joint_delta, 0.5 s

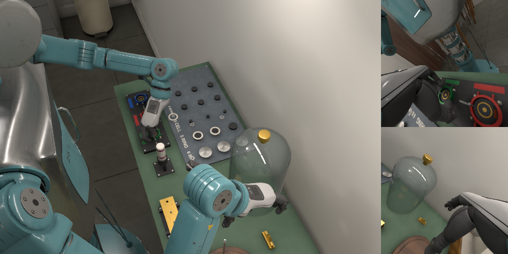R joints 36 32 -7 125 32 -109 24, 478 -284 218, 0 0 -100, 100 0 0, 96, tips 15 -12 123, 21 106 124, 4 106 125. L joints 38 36 -46 96 83 -94 -86, 358 169 14, -2 1 -100, 62 78 0, 22, tips 17 -21 106, 16 -73 108, 7 -44 69. Torso joints 325. Base. Camera 261 -584 955, 18 61 -77, 94 -33 -4

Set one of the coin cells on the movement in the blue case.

R500500500501500499500500 L507512537522510519592495t500495500i500500500m500500506
